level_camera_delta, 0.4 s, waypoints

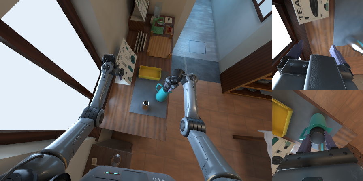R 267 771 325, 0 100 1, 52 1 -85, 45. L -173 738 420, 0 100 0, 87 0 -49, 94. Base. Camera 1893, 0 93 36, 100 0 0

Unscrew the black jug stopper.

R500502498499478499517 L500500499
